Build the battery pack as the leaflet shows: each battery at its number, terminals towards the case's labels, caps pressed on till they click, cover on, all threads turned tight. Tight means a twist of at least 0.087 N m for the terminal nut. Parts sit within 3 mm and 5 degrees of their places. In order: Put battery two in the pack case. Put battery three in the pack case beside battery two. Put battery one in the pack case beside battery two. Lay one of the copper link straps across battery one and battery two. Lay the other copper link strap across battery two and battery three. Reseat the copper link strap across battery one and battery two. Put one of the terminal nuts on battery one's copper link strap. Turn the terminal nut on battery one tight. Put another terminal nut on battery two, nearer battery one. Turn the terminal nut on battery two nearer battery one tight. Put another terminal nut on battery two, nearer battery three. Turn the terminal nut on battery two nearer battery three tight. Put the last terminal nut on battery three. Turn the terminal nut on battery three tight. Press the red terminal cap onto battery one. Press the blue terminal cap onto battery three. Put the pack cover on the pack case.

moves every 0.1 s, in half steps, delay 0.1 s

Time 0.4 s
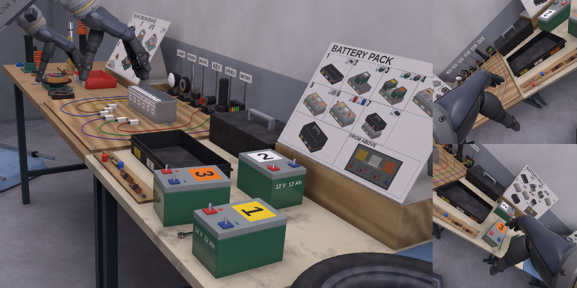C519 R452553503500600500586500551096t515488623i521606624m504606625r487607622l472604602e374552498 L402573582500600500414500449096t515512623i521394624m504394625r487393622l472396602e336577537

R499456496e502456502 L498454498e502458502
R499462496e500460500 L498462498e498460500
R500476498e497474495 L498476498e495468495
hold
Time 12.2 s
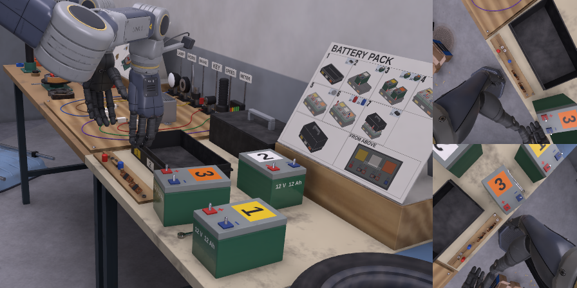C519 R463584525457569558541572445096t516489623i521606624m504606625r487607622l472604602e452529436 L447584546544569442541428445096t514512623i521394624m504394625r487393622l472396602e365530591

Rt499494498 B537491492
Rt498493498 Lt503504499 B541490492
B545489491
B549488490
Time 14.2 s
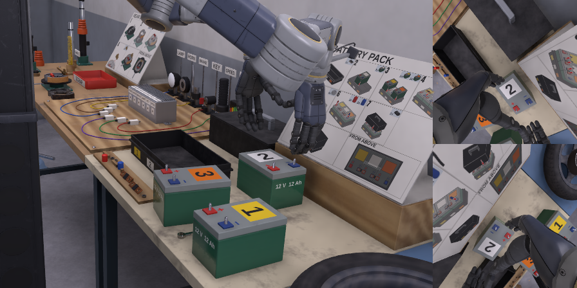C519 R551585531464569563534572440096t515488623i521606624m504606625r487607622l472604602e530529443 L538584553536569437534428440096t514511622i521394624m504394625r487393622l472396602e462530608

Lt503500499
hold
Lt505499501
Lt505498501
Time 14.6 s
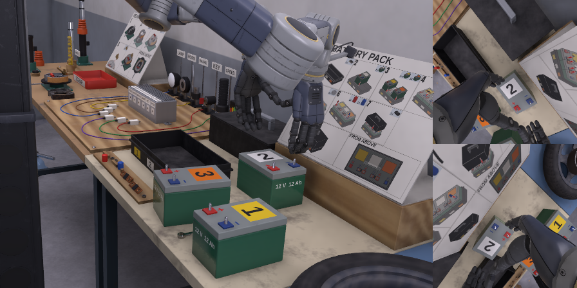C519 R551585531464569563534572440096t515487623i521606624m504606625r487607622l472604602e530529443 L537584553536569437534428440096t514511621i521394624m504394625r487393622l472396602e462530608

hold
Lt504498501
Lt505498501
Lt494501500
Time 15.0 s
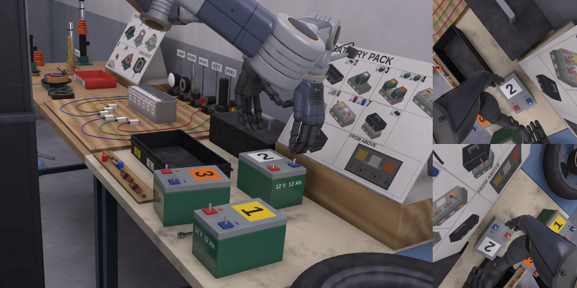C519 R551585531464569563534572440096t515488623i521606624m504606625r487607622l472604602e530529443 L537584553536569437534428440096t515510622i521394624m504394625r487393622l472396602e462530608

Lt508495503i501494498m500497500
Lt538474501i502482491m500486497r499494498l499499499
Rt500493497 Lt562444488i504473484m500477494r498484493l497496498
Lt557418467i505469477m500465485r496469482l493489492
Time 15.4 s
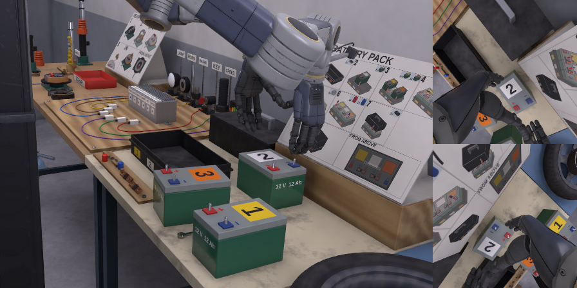C519 R550585532464569563534572440096t514485622i521606624m504606625r487607622l472604602e530529443 L538584553536569437534427440095t549490624i523379617m504381623r487387619l471396603e462530608

Rt501501500 Lt515412453i503480483m500470483r496475485l489481483
Rt501505502 Lt487436462r497480484l492487487
Rt501506503 Lt480465478i501496496m500489490r498490490l495493492
Lt485486492i501496496l498497496
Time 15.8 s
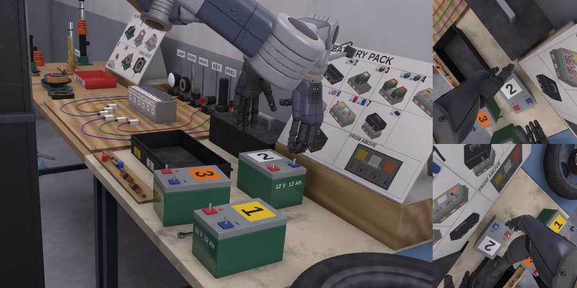C519 R550585532464569562535572440096t514485622i521606624m504606625r487607622l472604602e530529443 L538584552536569438535428440033t567405579i526362603m504352607r483360602l462381590e463530608

Lt492495498i499502502m500507506r501506506l501500500
Li497511510m500514513r503513512l504509508
Lt498499500i497508508m500514513r504514512l505509508
Li498507507m500516511r503515510l504509507
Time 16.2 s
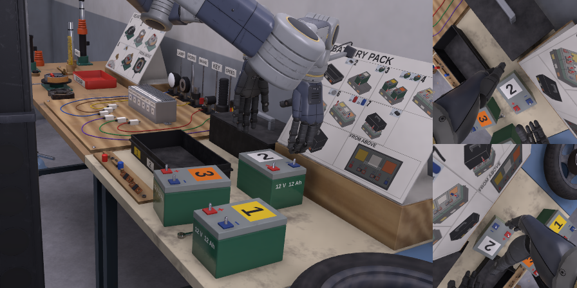C519 R550585532464569562535572440096t515488623i521606624m504606625r487607622l472604602e530529443 L537584553536570438535428440020t556396575i524366607m504358613r484365607l464387596e463530608

Li498507506m500513508r502515509l502506504
Li499509507r501516508
Li499507505m500508503r501514506
Li499509506m500507502
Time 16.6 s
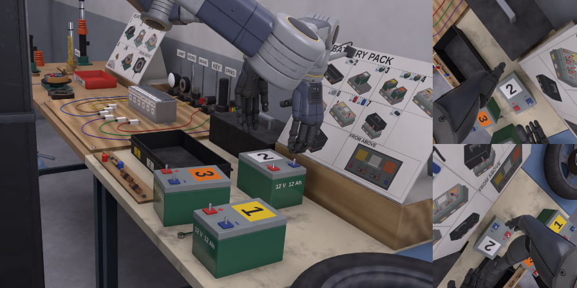C519 R550585532464569562535572440096t515488623i521606624m504606625r487607622l472604602e530529443 L537584553536570438535428440008t556396574i523375614m504372622r487384618l468397603e463530608

Li499512507m500506502
Li499512506m500506501r500501501
Lm500506501
Lm500506501
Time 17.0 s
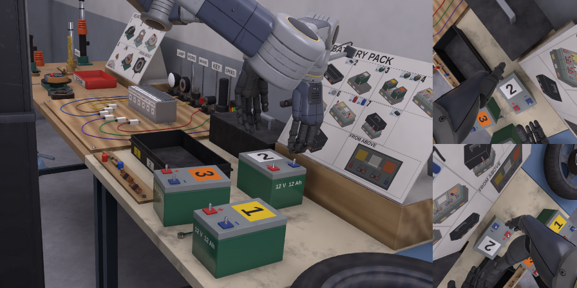C519 R550585532464569562535572440096t515488623i521606624m504606625r487607622l472604602e530529443 L537584553536570438535428440000t556396574i521389622m504381625r487390621l468397603e463530608

Lm500506500
Rt501500500 Lm500505500
Rt515508502i501506498m500502500 Lm500505500
Rt546536498i502518491m500514497r499507498l499501499
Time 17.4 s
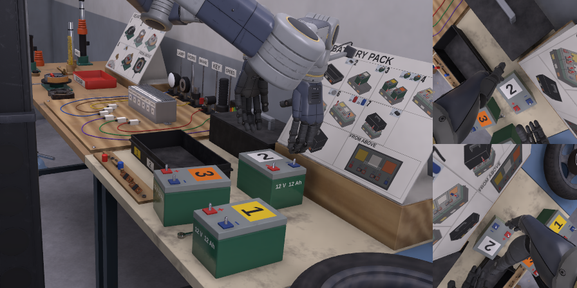C519 R550585532464569562535572440096t515488623i521606624m504606625r487607622l472604602e530529443 L537584553536570438535428440000t556396574i521391623m504388625r487390621l468397603e463530608

Rt560566481i504527484m500523494r498516493l497504498
Rt543587461i505531477m500535485r496531482l493511492
Rt503583453i503520483m500530483l489519483
Rt479556467r497521484l492513487
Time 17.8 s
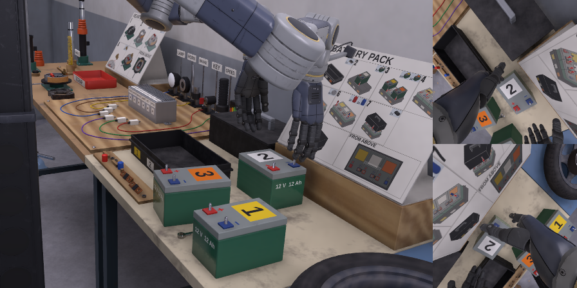C519 R550585532464569562535572440059t581562598i526636606m504637616r485630611l467610598e530529443 L537584553536570438535428440000t556396574i521391623m504390625r487390621l468397603e463530608

Ri501504496m501511490r498509491
Ri501504496r499505494l498503496
Rt495503499i499498502m500493506r501496504l501500500
Ri497489510m499486513r503487512l504491508
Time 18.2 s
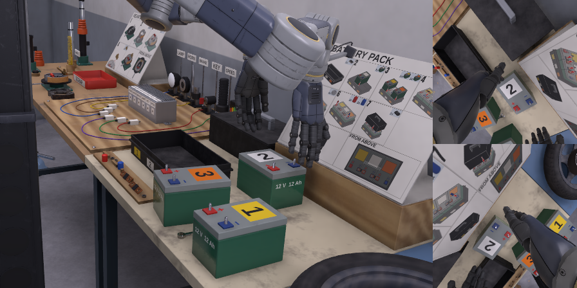C519 R550585532464569562535572440028t557603575i526641600m505651605r483643599l462619590e530529443 L537584553536570438535428440000t556396574i521391623m504390625r487390621l468397603e463530608

Ri497492508m499486512r503486512l505491508
Ri498493507m500484511r503486511l504491507
Ri498493506m500485509r502485509l502494504
Ri499491507m500487507r501484508
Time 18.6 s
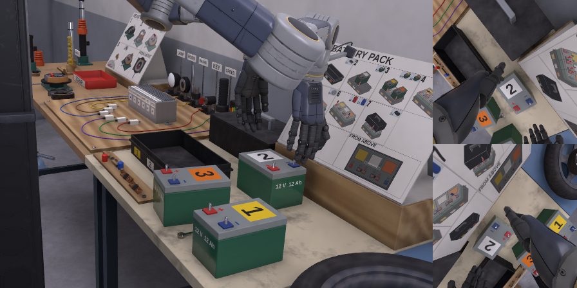C519 R550585532464569562535572440012t556603575i523630611m504630621r486625614l467605602e530529443 L537584553536570438535428440000t556396574i521391623m504390625r487390621l467397603e463530608

Ri499493505m500490504r501487506
Ri499491506r501491504
Ri499488507m500495501
Ri499488506m500495501r500497501
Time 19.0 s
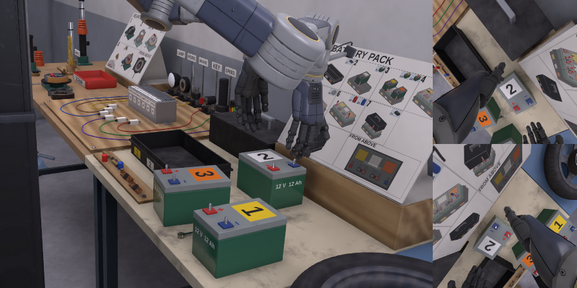C519 R550585532464569562535572440002t556603575i522619618m504621625r487612620l468603603e530529443 L537584553536570438535428440000t556396574i521391623m504390625r487390621l467397603e463530608

Rm500495500
Rm500495500
Rm500495500
Rm500495500
hold
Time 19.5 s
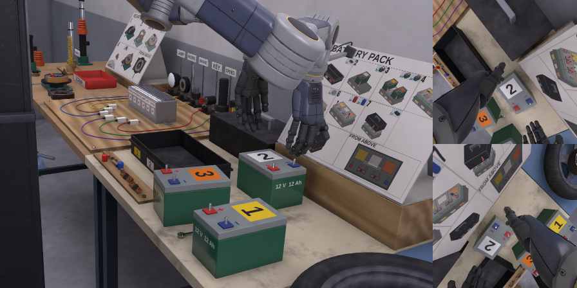C519 R550585532464569562535572440000t556603575i521609623m504612625r487610621l468603603e530529443 L537584553536570438535428440000t556396574i521391623m504390625r487390621l467397603e463530608

R496498499
hold
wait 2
R498516498 L498516502498500500500
R498536500498502500500 L498536502
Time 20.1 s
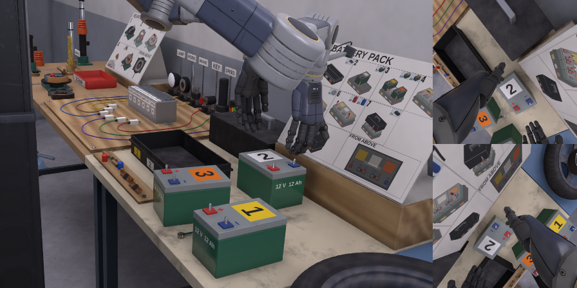C519 R550585532464569562535572440000t556603575i521609623m504610625r487610621l468603603e530529443 L538585553536569438535428440000t556396574i521391623m504390625r487390621l467397603e463530608

R495550503 L498550502
R493556505 L498556502
R493556503 L498558500e500514488
R496550501 L498552500
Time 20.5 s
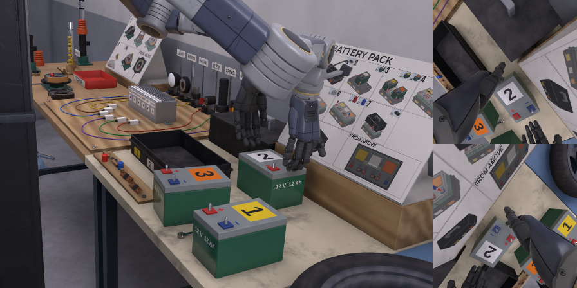C519 R549596532464570562534572439000t556603575i521609623m504610625r487610621l468603603e527534445 L538596553536569437535428441000t556396574i521391623m504390625r487390621l467397603e461535606

R498542500e494510509 L498542500
R496532499e497506508 L498532500
R498516500e499502504 L498518500502502500500
R498504500
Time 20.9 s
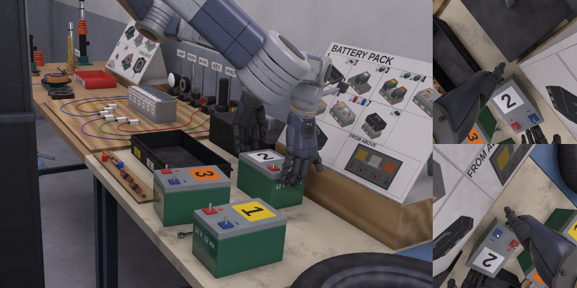C519 R549605532464570562534572439000t556603575i521609623m504610625r487610621l468604603e526537447 L538605553536569437535428440000t556396574i521391623m504390625r487390621l467397603e460537604

hold
hold
R495500507502500500500 L502500490498498498500
R491502515504500501500 L507502483
R489502516506498501500 L509502481496498497500
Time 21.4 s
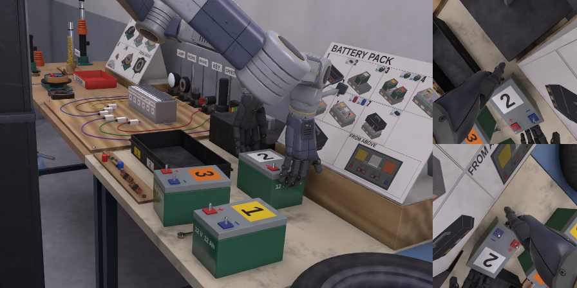C519 R549606534464569563534572440000t556603575i521609623m504611625r487610621l468604602e525537447 L538606552536569437534427440000t556396574i521391623m504390625r487390621l467397603e461538603

R487500520506498503500i500498501m500498501 L509500481495500495500
R484502524506500503500i501496502m501494502 L510500475i501504502m500505501
R481502529i502491504m501489503r500497501 L513502472i502508503m501510503r500503501
R479504531509498506500i502489504m502485504r501493502 L513502468491500494500i502510504m501515504r501507502
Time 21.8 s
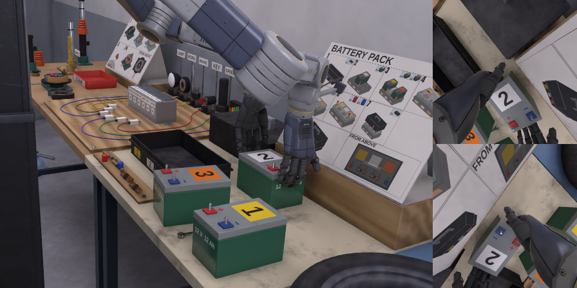C519 R548605535465569563534572440000t556603575i521614621m503616623r487613620l468604602e525537449 L539605550536569438534428440000t556396574i521386621m504384623r487387619l467397603e462538601

R476504533515498507500i503488505m502484504r501489503 L514502466485500491500i502513505m501515504r501511503
R476504535i503487505m502483504r501487504 L514502466m501516504r501514504
Rr501484504 Lr501517505
Rr501483504 Li502513505m501516504
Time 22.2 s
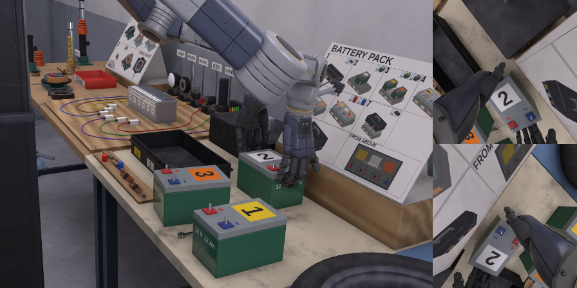C519 R548605535465570562535571439000t556603575i522614621m504616623r487613619l468604602e526537450 L539606550536570439536429440000t556396574i521387621m504384623r487387619l467397603e463538601

Rm502483503 Lr501517504
R476502535i502487505m502483503r500484504 Lm501516504
R473500538519498509500r500485504 L517498460482502487500r500517504
R471498542521498509500m501485504r499486504 L517496456480502487500r500516504
R471496542m501486504r499487505 L517494456480502487500r500515504
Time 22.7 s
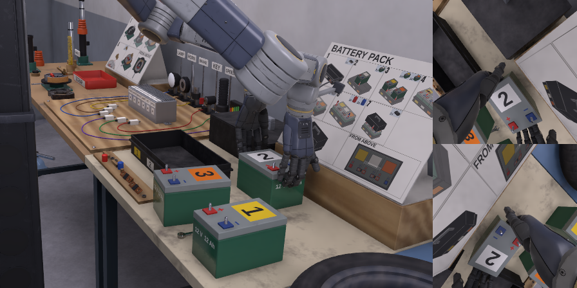C519 R548605535465570562534571439000t556603575i522614621m504616622r487613619l468604602e526537450 L539606550536570439536429439000t556396574i521388621m504386623r487389620l467397603e463538601

R471494540521496509500m500486504r499487505 L517492456480502487500r500514504
R473492538m500486504 L517488456
R474490536521498508500r499483505 L515484458r500514505
R474488534 L515482460m501517503r500515505
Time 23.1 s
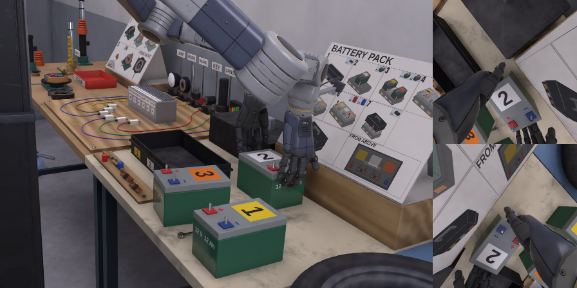C519 R548605536463569562534572440000t556604575i522617619m504619621r487616618l468604602e526537450 L539605550536570438535428440000t556396574i521386621m504384623r487387619l467397603e463538601

R474486534 L515480460482502487500m501517504r500517505
R474484534 L513478460r500517505
R472482534 L513476460r500517505e500500498
R470482534m501483505 L510476461r499517505
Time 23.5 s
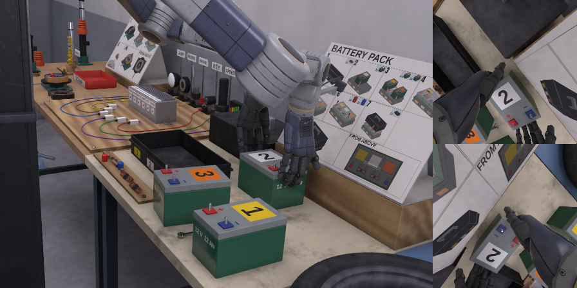C519 R548604536463568563534573441001t556604575i522618618m504621621r486617618l468604602e525538449 L540605550537568437534427441000t556396574i522384620m505382622r487385619l467397603e462538601

hold
Rm500483505 Lm500519504
Rm500484505 Lm500519504
Lm500518504
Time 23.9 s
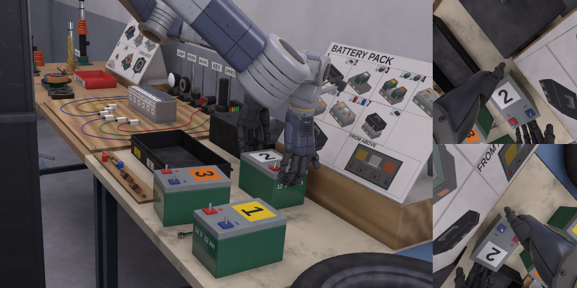C519 R548604536463567564534574442003t556604575i522620618m504622620r487618617l468604602e525538448 L540604550537567436533426442000t556396574i523384619m505380622r487384619l467397603e462538602

R470482534 L508478461
R470480534m500484505e502498511 L508474461m501518504
R472476534m500484505l499502499 L508470461
R472472534m500484505l499503498 L510468461
R472470534l499504497 L510468461m500518504
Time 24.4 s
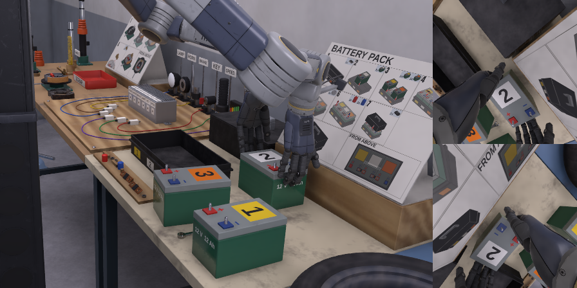C519 R548603536463567564534574442004t556604575i523620617m504624620r486619617l467605602e525537448 L540603550537567436533426442000t556396574i523383619m505380622r487384618l467397603e462537602

R472472534m500484506l500501500 L510466461
R472476534m500484506l500499500
Rm500484506l500499501 Lm500518505r500518506
Rm500484506
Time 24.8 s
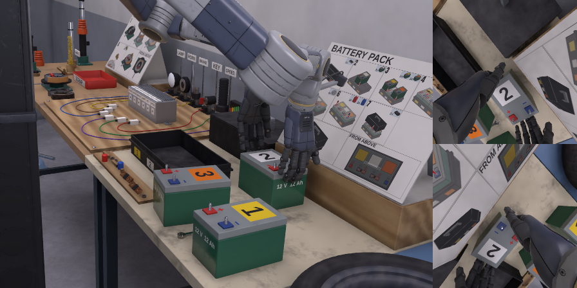C519 R548601536463567564534574442005t556604575i524622617m504626620r485620616l467606601e526536447 L540601550537567436533426442000t556396574i524383619m506380621r486383618l467397603e462537603

Rl500499501
R472482532m500484506l500499500 L508480463m501518504
R475488526511500506500m500485506 L503486468
R479494519510500504500 L500492474489500494500
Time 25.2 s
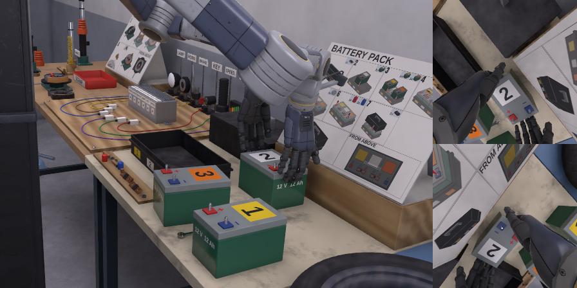C519 R548601536463567564534574442006t556604575i524622616m504626620r485620616l467604602e526536447 L540601550537567436533426442000t556396574i524383619m506379621r486383618l467397603e462537603

R482500513508500503500 L498498477491500494500
R484504510 L495504481493500495500
R484506512507500505500m500488504 L497506481492500497500r499515504
R481508515505500505500m500489504 L500508478m500513503r499514504
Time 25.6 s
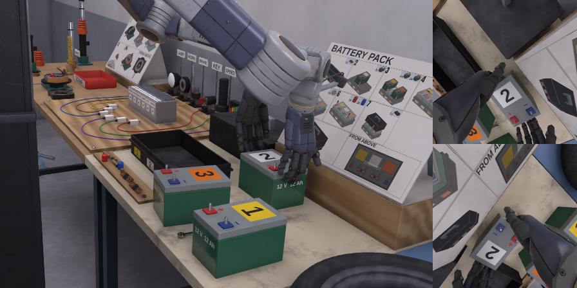C519 R548602535464568564534574442000t556604575i524616620m504620623r486614619l468601604e525537447 L539602551538567436533426441000t556396574i525389622m507386623r487389621l467397603e461537603

R481508517m500490503r500486504 L500506476m500512502
Rm500489503r499486504 Lm500512502
Rm500489503r499486504 Lm500512502
Rm500489503r500486504
